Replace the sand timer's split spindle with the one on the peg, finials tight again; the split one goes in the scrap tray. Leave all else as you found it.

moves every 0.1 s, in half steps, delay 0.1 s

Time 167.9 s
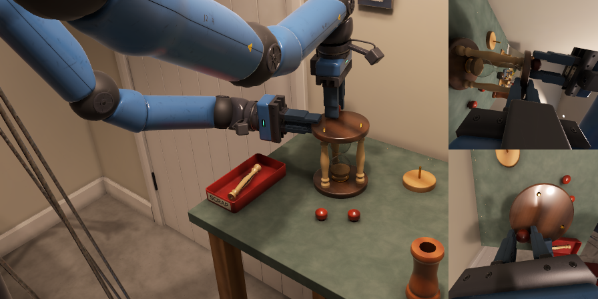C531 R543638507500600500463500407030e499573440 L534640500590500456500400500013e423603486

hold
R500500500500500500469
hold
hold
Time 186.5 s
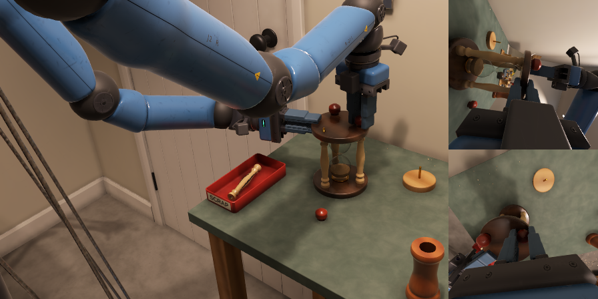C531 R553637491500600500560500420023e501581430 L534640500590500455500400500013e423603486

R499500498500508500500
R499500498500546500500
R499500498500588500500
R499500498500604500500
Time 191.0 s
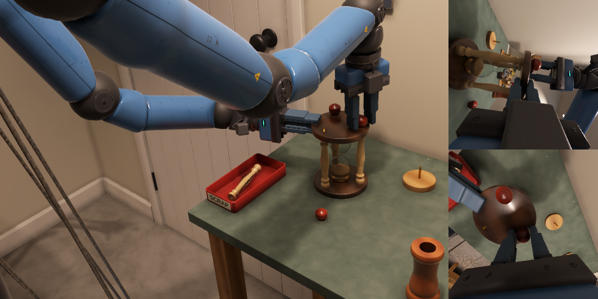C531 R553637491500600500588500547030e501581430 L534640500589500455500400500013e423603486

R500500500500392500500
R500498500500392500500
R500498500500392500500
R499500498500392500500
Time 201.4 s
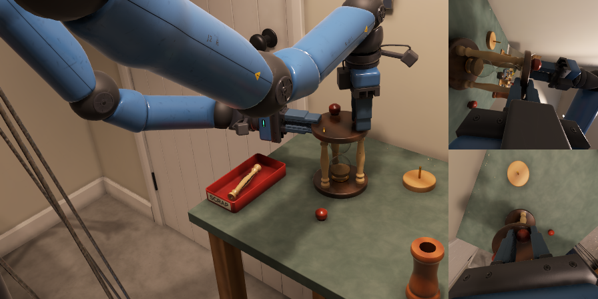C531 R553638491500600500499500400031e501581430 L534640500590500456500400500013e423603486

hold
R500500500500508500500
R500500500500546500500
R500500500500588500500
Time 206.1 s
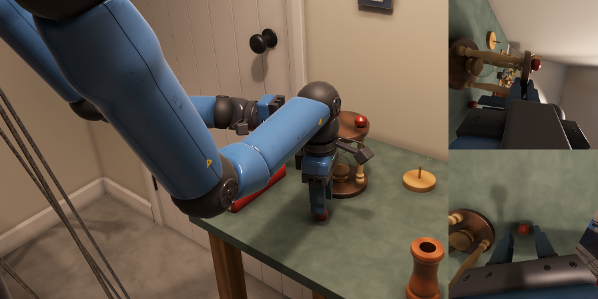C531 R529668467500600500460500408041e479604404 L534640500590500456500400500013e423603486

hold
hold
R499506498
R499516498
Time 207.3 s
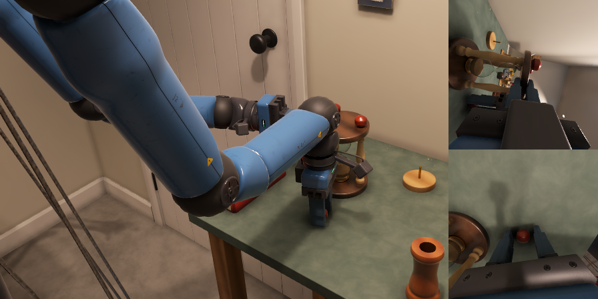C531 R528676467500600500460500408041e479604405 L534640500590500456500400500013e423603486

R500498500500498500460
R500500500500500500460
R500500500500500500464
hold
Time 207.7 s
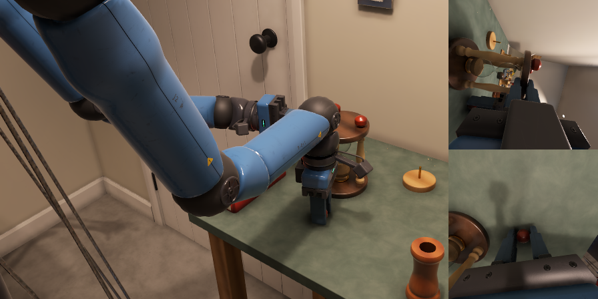C531 R528676467500600500461500408024e479604405 L534640500590500456500400500013e423603486

hold
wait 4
R500488500502496499500
R500476500502492496500
R501456502504482495500
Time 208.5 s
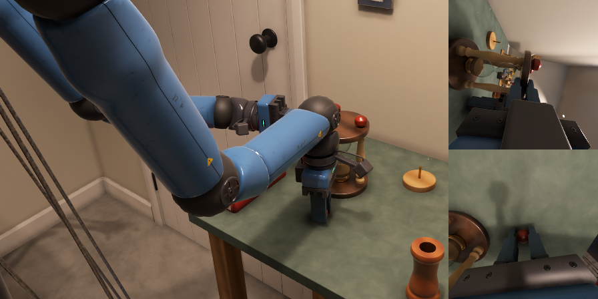C531 R528675467501600501462501407024e479604405 L534640500590500456500400500013e423603486

R502438503504474492500
R504428505506472491500
R503422508507470490500
R504420509507468490500
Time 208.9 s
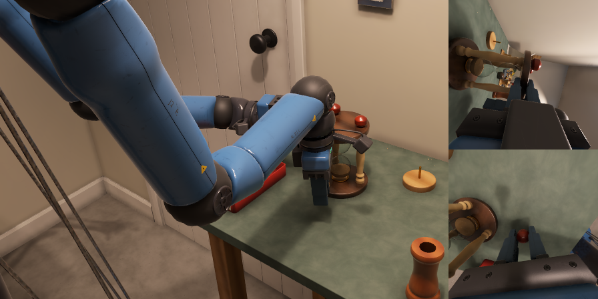C531 R529662468506600505479506402024e476605402 L534640500590500456500400500013e423603486

R504422509507468490500
R503422510507468490500
R504424512504468489500
R506430518504468489500
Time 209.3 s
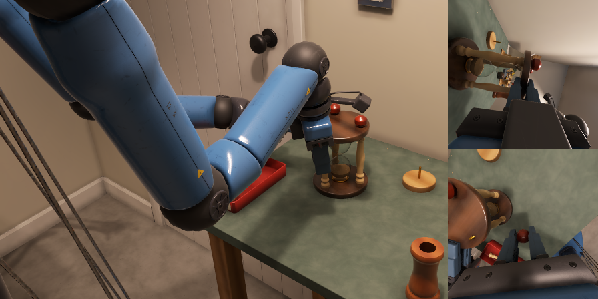C531 R530644470512598513504513401024e475606401 L534640500590500456500400500013e423603486

R506440525506468491500
R506460528500468497500
R505476526492468503500
R506488528486470505500
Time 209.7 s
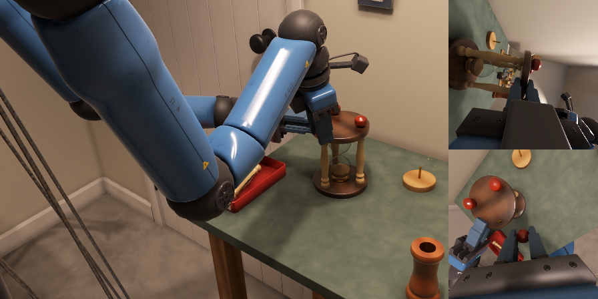C531 R531631475514597519530514406024e478604405 L533640500590500456500400500013e423603486

R505494531485470506500
R506498535485470506500
R509502536485470506500
R508502534485472506500
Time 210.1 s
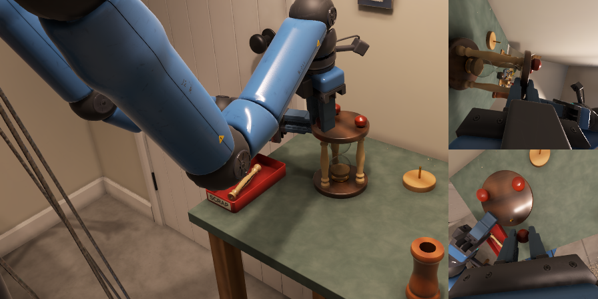C531 R532630482506599510551506414024e484598415 L533640500590500456500400500013e423603486

R507500532488476507500
R505500524492482503500
R502500513496488501500
R502498506498494501500
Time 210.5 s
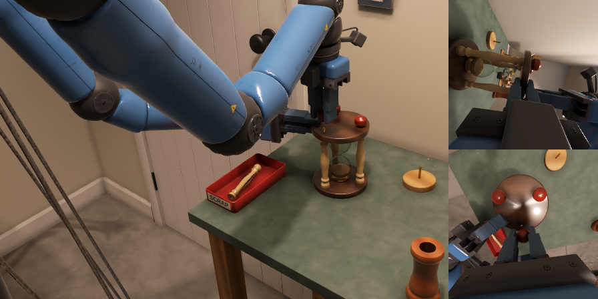C531 R534630489500600501566500425024e490591424 L534640500590500456500400500013e423603486

hold
hold
hold
hold
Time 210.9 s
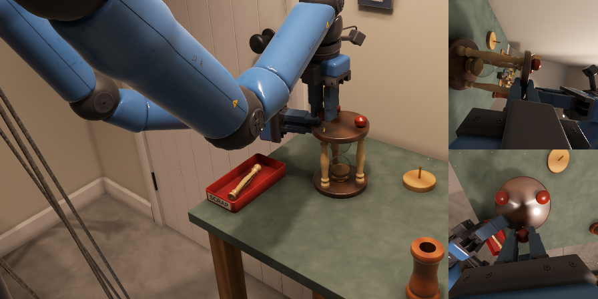C531 R534630490500600500568500427024e490590426 L533640500590500456500400500013e423603486

hold
R500502500
hold
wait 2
R499510498
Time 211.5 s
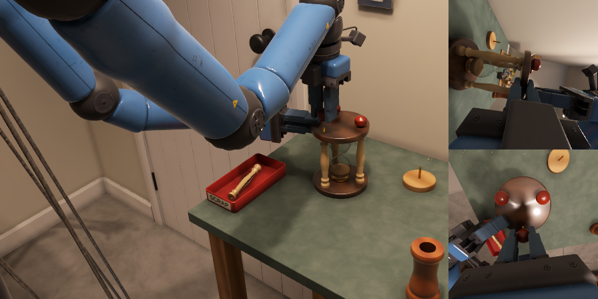C531 R534631490500600500568500427024e490590426 L534640500590500456500400500013e423603486

R497520500
R498524501
R500522500
R500518500
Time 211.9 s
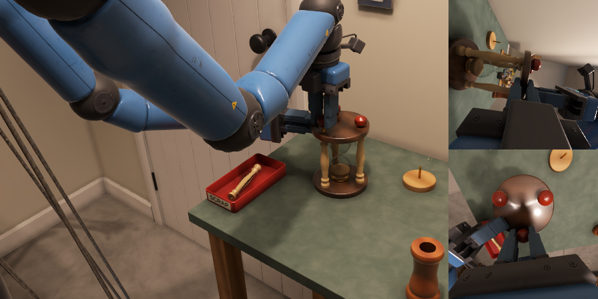C531 R534635490500600500568500427024e490591425 L534640500590500456500400500013e423603486

R500514500
R500508500
R500504500500506500500
R500504500500546500500
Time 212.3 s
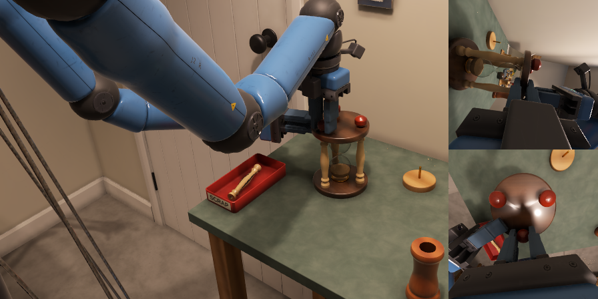C531 R534637490500600500567500426024e489591425 L533640500590500456500400500013e423603486

R500504500500588500500
R500504500500604500500
R500504500500608500500
R500504500500610500500
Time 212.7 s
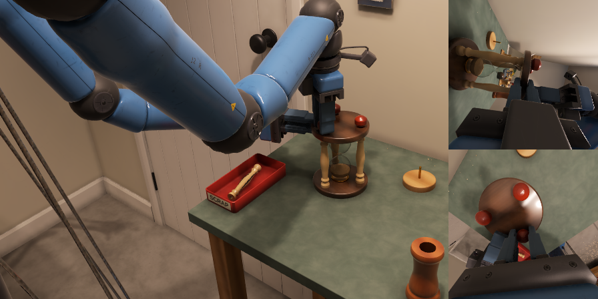C531 R534637490500600500510500400024e489591425 L533640500590500456500400500013e423603486

R500504500500610500500
R500504500500610500500
R500504500500610500500
R500504500500610500500
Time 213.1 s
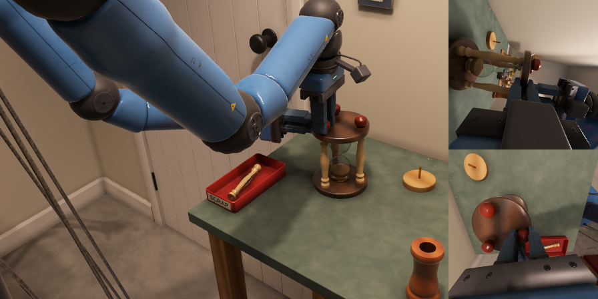C531 R534637490500600500433500426024e489591425 L533640500590500456500400500013e423603486

R500504500500610500500
R500504500500610500500
R500504500500608500500
R500504500500608500500
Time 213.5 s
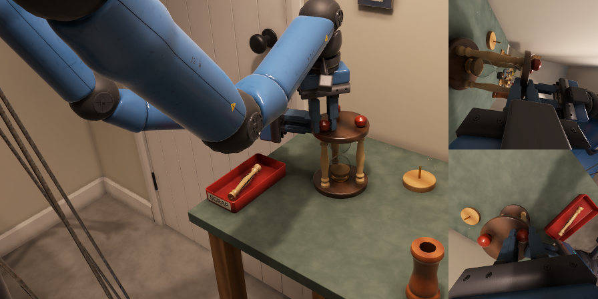C531 R534637490500600500400500500024e489591425 L533640500590500456500400500013e423603486

R500504500500610500500
R500504500500610500500
R500504500500610500500
R500504500500610500500
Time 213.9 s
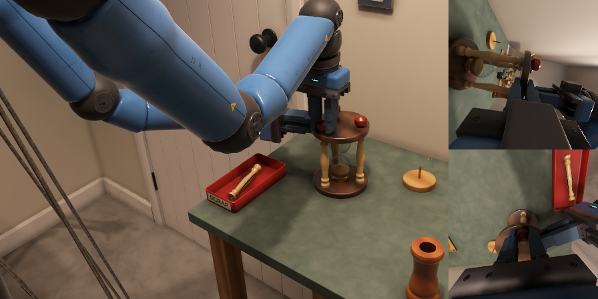C531 R534637490500600500433500574024e489591425 L533640500590500456500400500013e423603486

R500504500500610500500
R500504500500610500500
R500504500500610500500
R500504500500610500500
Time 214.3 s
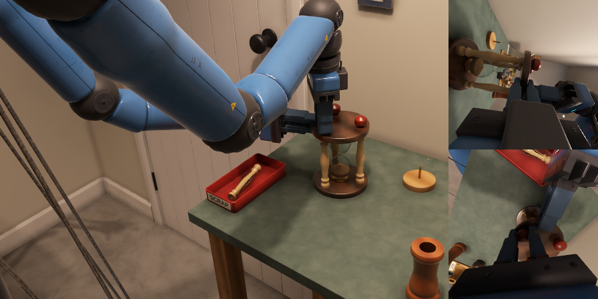C531 R534637490500600500510500600024e489591425 L533640500590500456500400500013e423603486

R500504500500610500500
R500504500500608500500
R500504500500608500500
R500504500500610500500
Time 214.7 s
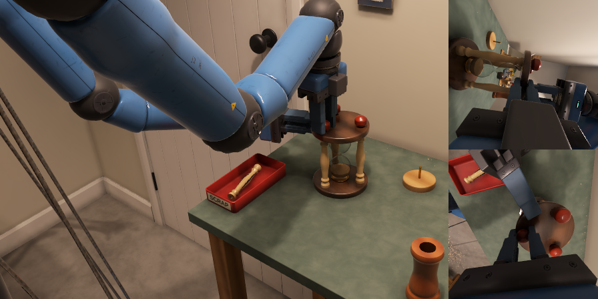C531 R534637490500600500580500560024e490591425 L533640500590500456500400500013e423603486

R500504500500610500500
R500504500500610500500
R500504500500602500500
R500504500500564500500
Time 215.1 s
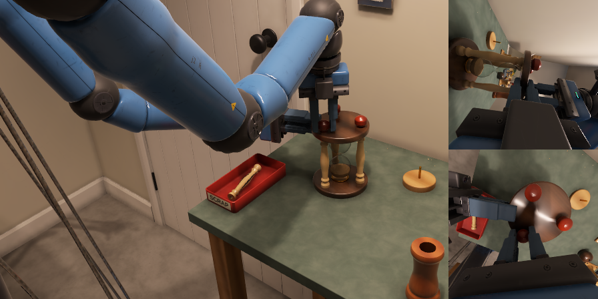C531 R534637490500600500598500482024e490591425 L533640500590500456500400500013e423603486

hold
hold
hold
R500504500500502500510
R500504500500502500507
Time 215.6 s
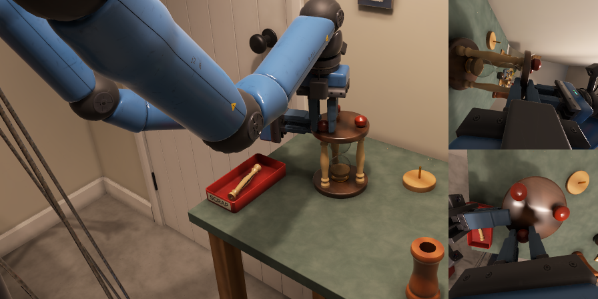C531 R534637490500600500593500464024e490591425 L533640500590500456500400500013e423603486

hold
hold
hold
hold
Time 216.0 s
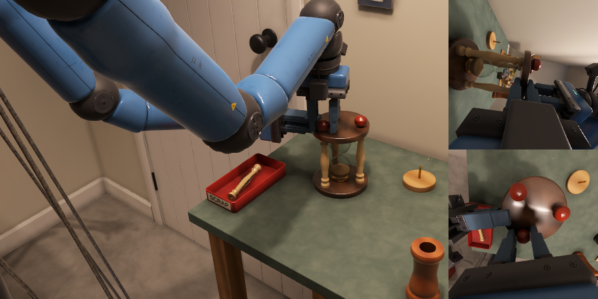C531 R534638490500600500593500464031e489591425 L533640500590500456500400500013e423603486

R499498498500474500500
R499498498500430500500
R500498500500402500500
R500498500500394500500
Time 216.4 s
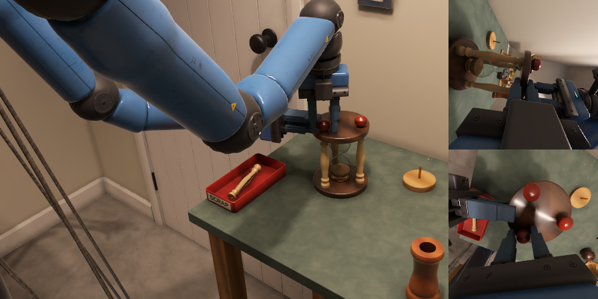C531 R534638490500600500600500498031e489591425 L533640500590500456500400500013e423603486

R500500500500392500500
R500500500500392500500
R500498500500392500500
R499498498500392500500
